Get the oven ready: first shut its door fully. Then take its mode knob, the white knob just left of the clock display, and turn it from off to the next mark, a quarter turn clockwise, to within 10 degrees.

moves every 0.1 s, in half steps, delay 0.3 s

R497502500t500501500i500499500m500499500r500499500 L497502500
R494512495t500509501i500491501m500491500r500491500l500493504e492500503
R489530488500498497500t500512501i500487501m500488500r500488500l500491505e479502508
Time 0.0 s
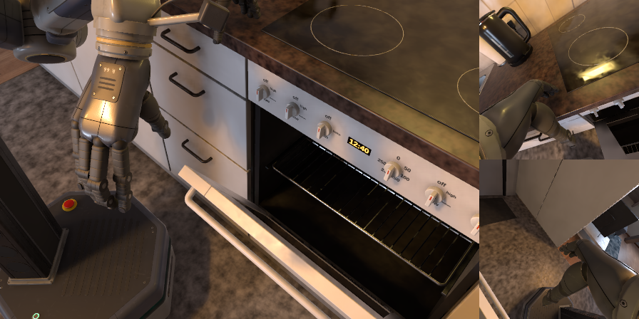C550 R470600333506600503464505407096t515488623i521606624m504606625r487607622l472604602e423592395 L499613431508599489439496421096t515512623i521394624m504394625r487393622l472396602e414607421

R484556485501492494500t500515501i500486501m500488500r500488500l501491504e456516505
R480578483500484493500t500513500i500488500m500488500r500488500l501490504e434530495 L498500501
R482588483500478490500t500512500i500489500m500488500r500488500l500492502e416536486
R486588488502472486500t500513500i500489500m500488500r500488500l500487502e407542470
R492584493504470485500t500512500i500488500m500488500r500488500l500487500e403542461
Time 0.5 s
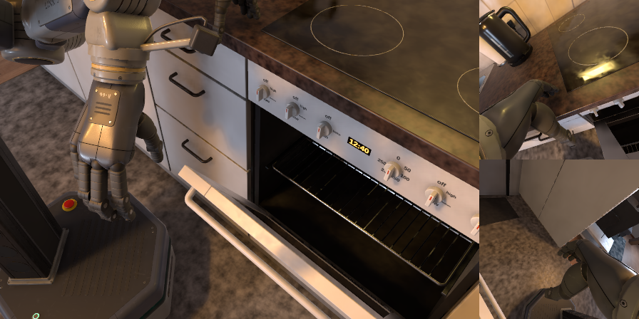C550 R468609331509600504469506405074t515502624i521590626m504593625r488593622l472594607e418593396 L499613431508599489439496421096t515512623i521394624m504394625r487393622l472396602e414607421

R499582498501470484500t500501500i500499500m500499500r500494500l500494500e407530460
R504582502501470484500t501508499i500496499m500498499r500494500l500495500e421504485
R506582505502468483500t500501500i500497500m500495500e443480518
R508582511504468485500t500503500m500495500e463470533
R511584514502470486500t499501500m500496500e479472531
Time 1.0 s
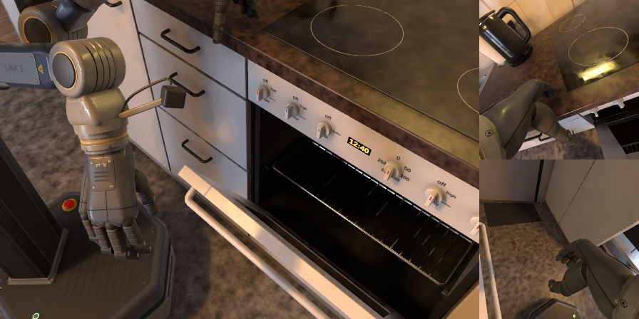C550 R467632329520598509496510401047t515516624i521577626m504579625r488577622l473579609e393603388 L499613431508599489439496421096t515512623i521394624m504394625r487393622l472396602e414607421

R515582516501470484500t500510498i500495499e488480521
R516582518501470484500t501518496i500491498m500496499e492492509
R518580521501468484500t500498500i500501500m500499500e492506493
R521578522501468484500e490516477
R524576525502470483500e489524463
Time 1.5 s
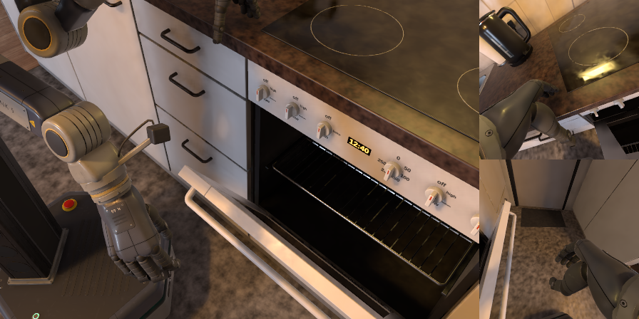C550 R471654332530593519527510404032t515525623i521571625m504574625r488574622l473576609e384598393 L499613431508599489439496421096t515512623i521394624m504394625r487393622l472396602e414607421

R525576526504470485500t500496501e497526460
R526576528502470486500e508526461
R529574528501470484500e513526458
R533574530501472484500e514530449
R535576533503478488500e516532438
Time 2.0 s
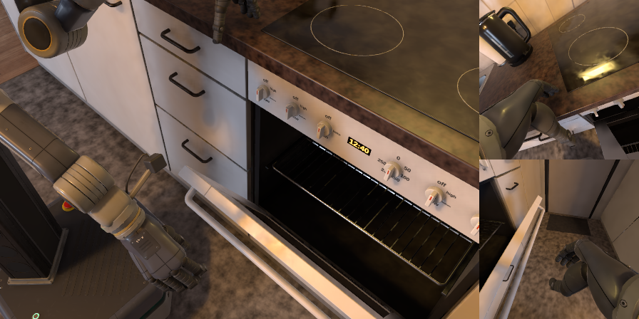C550 R478675339536588530555506417037t515521624i521573625m504573625r488574622l473576609e382603386 L499613431508599489439496421096t515512623i521394624m504394625r487393622l472396602e414607421

R534572535501486492500e519528438
R529562531500492497500e522522446
R521546524e519516456
R515532516e513510465
R508520511e509506478
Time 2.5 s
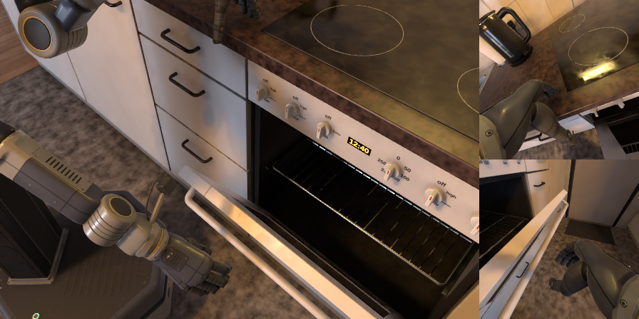C550 R486692347539584538570500429037t515521624i521573625m504573625r488574622l473576609e386611371 L499613431508599489439496421096t515512623i521394624m504394625r487393622l472396602e414607421

Re502502493
hold
hold
hold
hold
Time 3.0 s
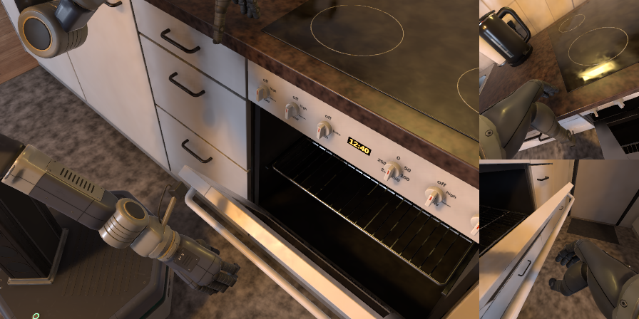C550 R490700351538584539571500430037t515521624i521573625m504573625r488574622l473576609e389614363 L499613431508599489439496421096t515512623i521394624m504394625r487393622l472396602e414607421

R506492511e509494528
R516482521e520488553
R522478526500500497500e525484556
R525478529e525486546
R526478531502500496500e521488537
R529478538505500496500e520488530
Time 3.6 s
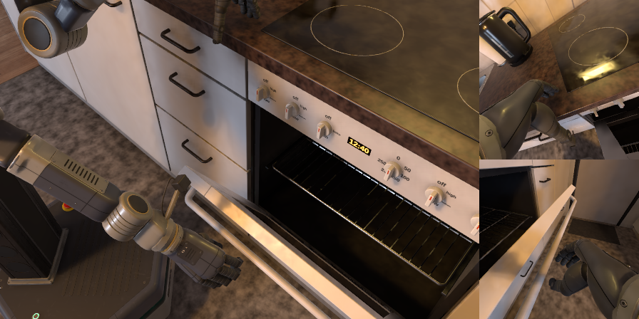C550 R492697354538584539571500430037t515521624i521573625m504573625r488574622l473576609e391612368 L499613431508599489439496421096t515512623i521394624m504394625r487393622l472396602e414607421

R537474545506500495500e524486532
R544470552505498494500e528484534
R551468557505498494500
R553468560507500492500i501499500
R556470561507500492500
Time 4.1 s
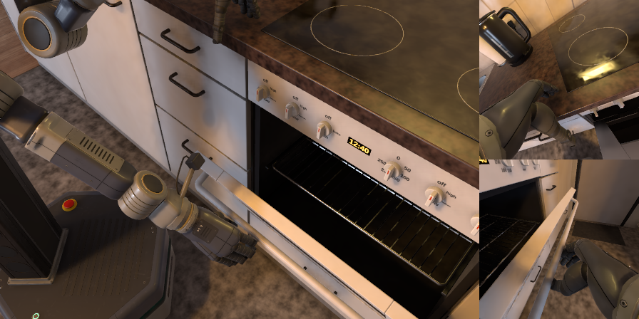C550 R501690363542581542570500429038t515521624i520573625m504573625r488574622l473576609e397609378 L499613431508599489439496421096t515512623i521394624m504394625r487393622l472396602e414607421

R556474561507498492500
R551480557505498494500
R542486549506500495500i501500500
R535488539505500496500
R530492533502500496500
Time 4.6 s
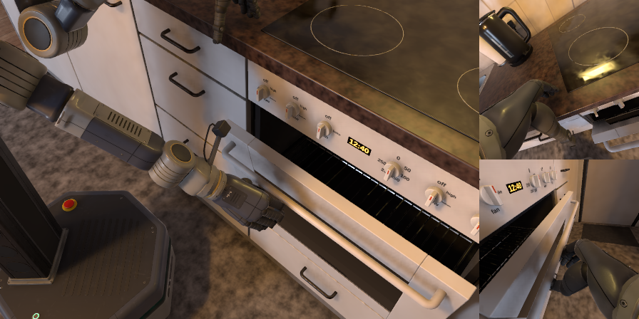C550 R516682378546575546571500430037t515520624i521573625m504573625r488574622l473576609e407605385 L499613431508599489439496421096t515512623i521394624m504394625r487393622l472396602e414607421

R526494528502500496500
R522496523502498496500
R520498520503500498500
R514500515
R507500510502500499500i499500500
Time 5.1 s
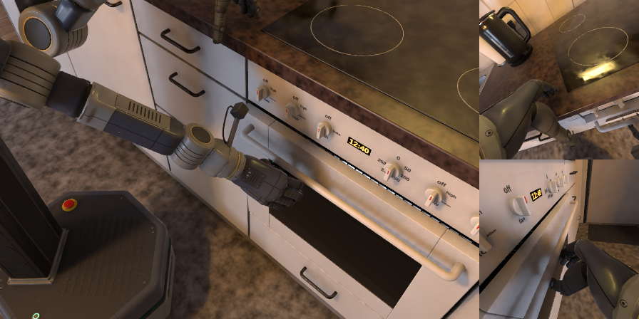C550 R525679388549572549571500429037t515520624i522573625m504573625r488574622l473576609e414604383 L499613431508599489439496421096t515512623i521394624m504394625r487393622l472396602e414607421

hold
hold
hold
hold
hold
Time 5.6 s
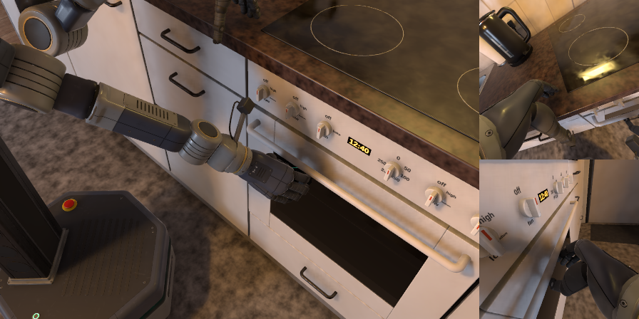C550 R528678391550571550571500430037t515520624i521573625m504573625r488574622l473576609e417604381 L499613431508599489439496421096t515512623i521394624m504394625r487393622l472396602e414607421

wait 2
R490492490502500493500
R484480479506498488500
R485472476510498483500
R489470478510498477500
R487470480513496475500
R487470482516496475500
R488468487516496475500
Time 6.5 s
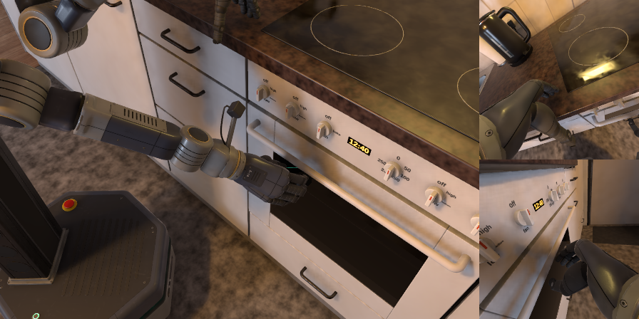C550 R526674388555565553571497430037t515520624i521573625m504573625r488574622l473576609e409609374 L499613431508599489439496421096t515512623i521394624m504394625r487393622l472396602e414607421

R492462489517496472500
R496458488517494470500
R500454490519494468500
R504454492520494467500
R509456496519494468500
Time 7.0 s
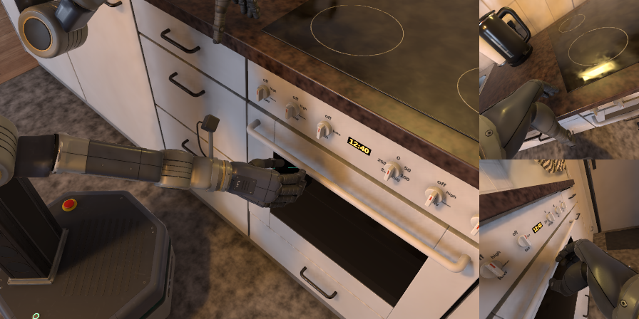C550 R524664383566543561572489431037t515520624i521573625m504573625r488574622l473576609e403615353 L499613431508599489439496421096t515512623i521394624m504394625r487393622l472396602e414607421

R513458500517496470500
R515462504515496474500
R516470508512496479500
R518480511508498487500
R516486515505500494500
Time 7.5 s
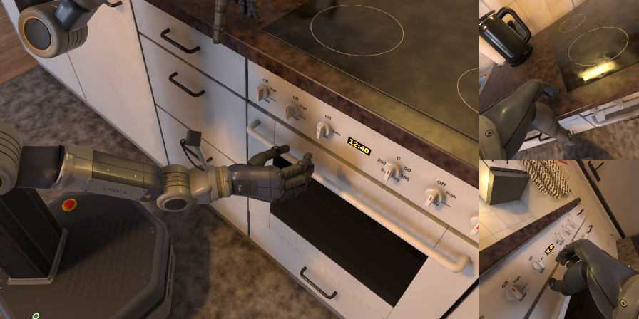C550 R526651381571512570570479432037t515520624i521573625m504573625r488574622l473576609e407615350 L499613431508599489439496421096t515512623i521394624m504394625r487393622l472396602e414607421

R508492511
R502498503
hold
hold
R512504509t500503500i500497500m500497500r500496500l500498500
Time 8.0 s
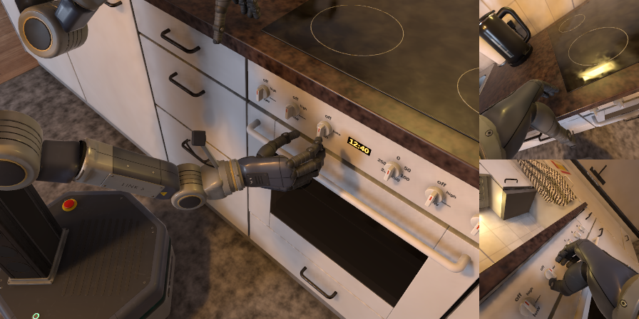C550 R530645384570499571569476432037t515520624i521573625m504573625r488574622l473576609e414614352 L499613431508599489439496421096t515512623i521394624m504394625r487393622l472396602e414607421

R524504519t500505500i500495500m500496500r500495500l500496500
R529502525t500505500i500495500m500496500r500495500l500496500
R524502525t500504500i500495500m500496500r500495500l500496500
R512500516t500504500i500495500m500496500r500495500l500495500
Rt500504500i500495500m500496500r500495500l500495500
Rt500504500i500495500m500496500r500495500l500495500
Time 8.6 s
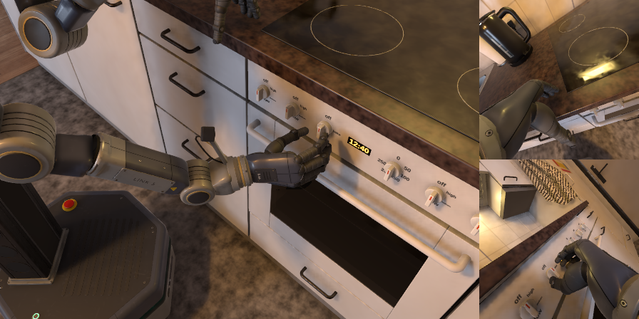C550 R535645387570499571569476432029t515525624i521569625m504569625r488569622l472572609e421612354 L499613431508599489439496421096t515512623i521394624m504394625r487393622l472396602e414607421

R499502498t500504500i500495500m500496500r500495500l500494500
Rt500504500i500495500m500496500r500494500l500494500
Rt500504500i500494500m500495500r500494500l500494500
Rt500504500i500499500m500495500r500494500l500494500
Rt500504500m500495500r500494500l500494500
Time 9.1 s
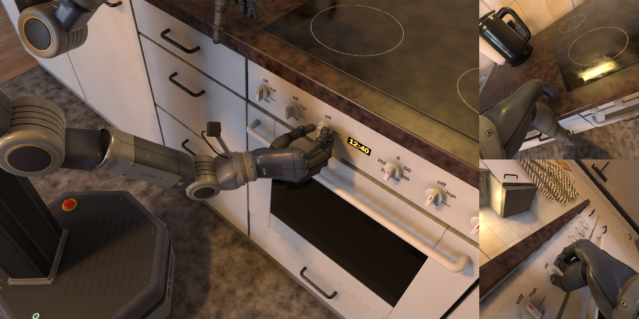C550 R536645389570500571569476432017t515530624i521561626m504563625r488561622l472565610e423610355 L499613431508599489439496421096t515512623i521394624m504394625r487393622l472396602e414607421

Rt500505500m500495500r500495500l500494500
Rt499505500m500495500
R498500501501500502500t499503500m500498500
R498500501507500510500t501511496i500492497m500498498
R500502500517500520500t502522490i499486495m500495496
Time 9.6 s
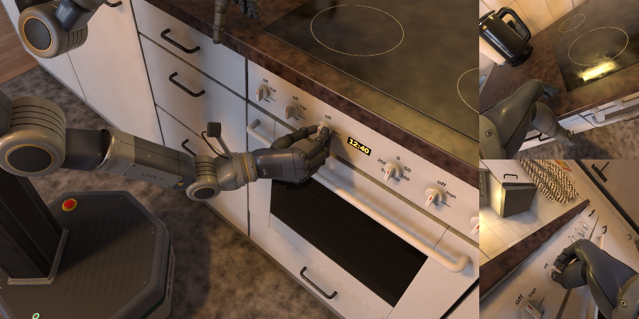C550 R537645389570500571569476432007t516536624i521560626m504556625r487553622l472556610e424610355 L499613431508599489439496421096t515512623i521394624m504394625r487393622l472396602e414607421

R500502500529500528500t504530485i499482493m501491495
R500502497537500535500t504528486i499484494
R502502496543500543500
R502502496547500549500t505528486m500489495
R502504496550500553500i500487495
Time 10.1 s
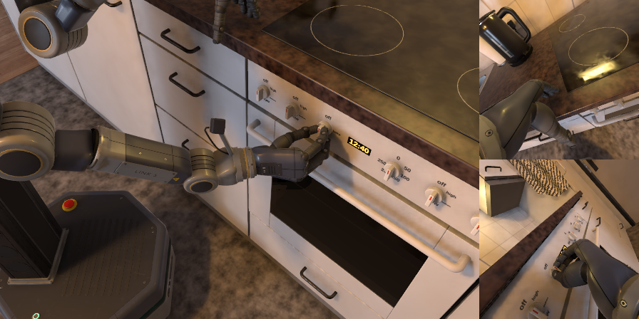C550 R537645389570500571571494430002t515539624i520557625m504556625r488551622l472553610e418612355 L499613431508599489439496421096t515512623i521394624m504394625r487393622l472396602e414607421

R502504496550500553500
R500504497550500550500
R500506497550500550500e511496502
R500506497549500551500
R500506497549500551500t507529486m500488494
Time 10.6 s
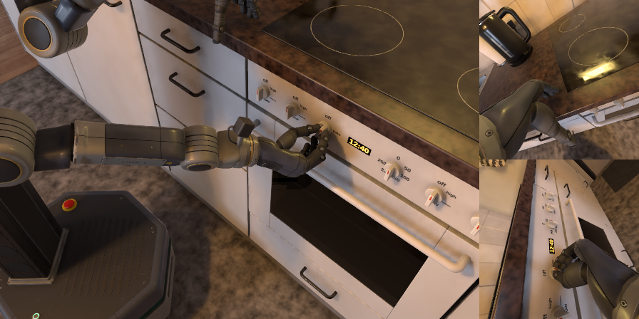C550 R537645388570500571560554441002t513539624i522555625m504557625r488551622l472553610e411614354 L499613431508599489439496421096t515512623i521394624m504394625r487393622l472396602e414607421

R500506497549500551500
R499506498546500548500
R499506498543500543500
R499506498538500537500
R497504500530500530500
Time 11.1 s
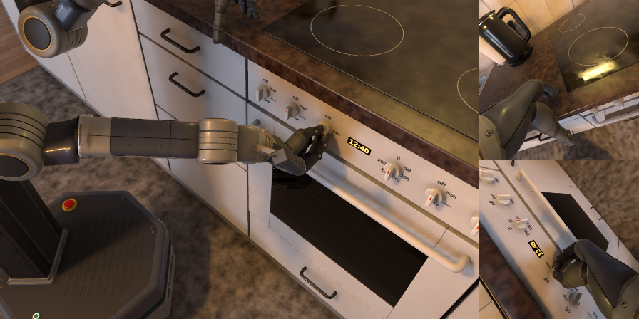C550 R538646388571500571524594476002t514538624i522555625m503557625r488551622l472553610e417612355 L499613431508599489439496421096t515512623i521394624m504394625r487393622l472396602e414607421

R497504500522498523500t508529486
R499504498515498516500
R497502500510500510500
hold
hold
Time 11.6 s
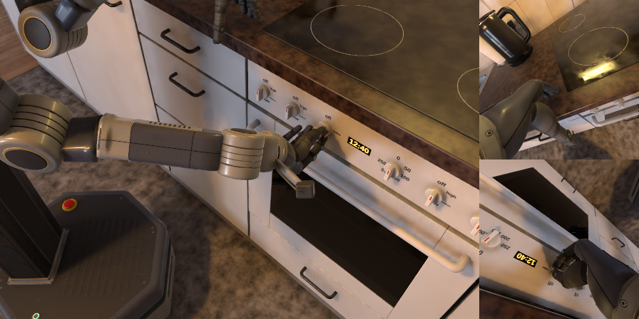C550 R538646388571500571492599508002t514538624i522555625m503557625r488551622l472553610e426609356 L499613431508599489439496421096t515512623i521394624m504394625r487393622l472396602e414607421

R499502498492500493500
R499502498484500485500
R497500500481500482500
R499500498484500482500
R499500498492500489500t507529486i498486494
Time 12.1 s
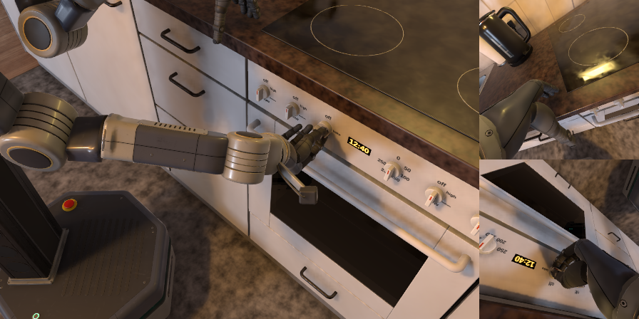C550 R538647388571500571490599510002t514538624i522555625m503556625r488551622l472553610e427609356 L499613431508599489439496421096t515512623i521394624m504394625r487393622l472396602e414607421

R499500498496500495500
hold
hold
R499500498498500497500t503515494i499492497m501495498
R499500498495500494500t500499500i500499500m500499500
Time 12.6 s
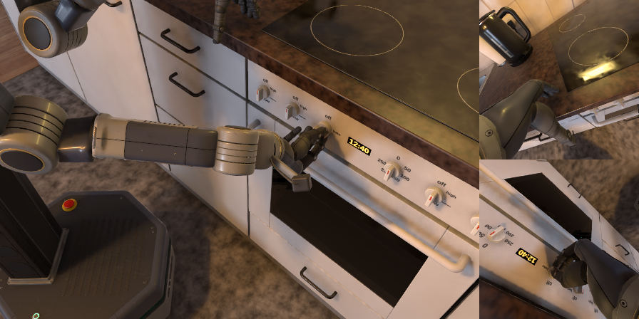C550 R537646388570500571501600499002t516539624i522556625m503555625r488551622l472553610e423610356 L499613431508599489439496421096t515512623i521394624m504394625r487393622l472396602e414607421

R499500498495500494500t500499500i500501500m500502500r500502500l500502500
Rt500498500i500503500m500503500r500503500l500503500
R500500500500500500500t500497500i500504500m500504500r500505500l500505500
Rt500492500i500507500m500508500r501507499l500510500
R495502496t500485500i500514500m500512500r500517500l500519500
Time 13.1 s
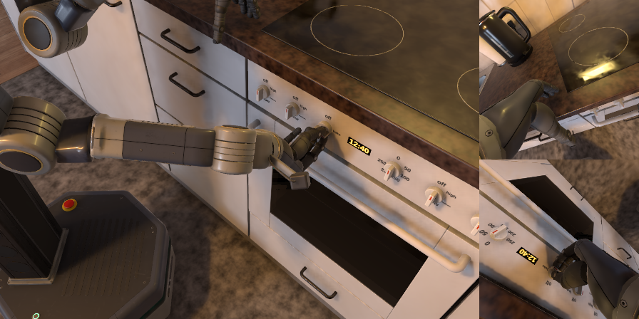C550 R537647388570500571504600496005t516536624i522558626m503556625r488551622l472553610e422611356 L499613431508599489439496421096t515512623i521394624m504394625r487393622l472396602e414607421

R487502490t499479500i499521499m501515500r500526500l501520501
R477500480t499475500i499524499m501526500r499530500l500526499
R467500470t500476500i499526499m501529500r500524501l500522497
R453498455t500476499i500520500m500524501r500523500l501518494
R445492444i500512500m500518500r500516499l501512495
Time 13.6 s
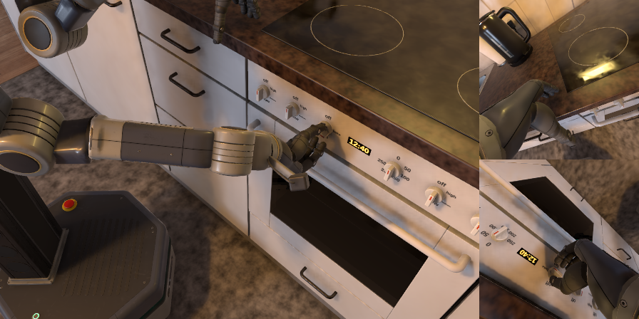C550 R537647387570500571504600496035t516522624i522573626m503569625r488570622l472573610e421611355 L499613431508599489439496421096t515512623i521394624m504394625r487393622l472396602e414607421

R440486440t500490498r500510499
R441484442t500496499i500504499r500506499l499507497
R446486448r500503500l499505497
R455490457
R469492469
